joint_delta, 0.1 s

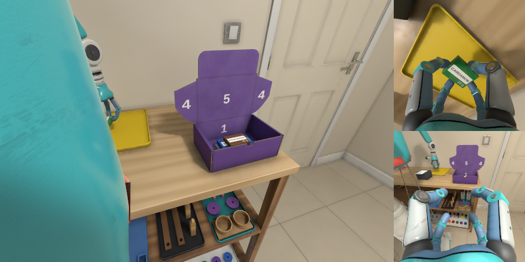R joints 0 40 -8 113 115 -66 63, 342 -183 206, 10 98 -15, 68 -18 -71, 60, tips 0 -37 123, 36 0 123, 0 36 123, -37 0 123. L joints 33 114 -101 98 125 -26 -53, 131 679 74, 0 0 -100, -94 35 0, 38, tips 0 28 123, 31 0 123, 0 -23 121, -32 0 123. Torso joints 581. Base. Head 57 31. Camera 123 75 338, 46 72 -52, 84 -54 0

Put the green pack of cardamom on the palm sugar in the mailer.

R500500500500500500500501t500500500i500500500m500500500r500500500 L501536568621300471639485t500493498i485500495m500505498r515500496 B500500500 E499500
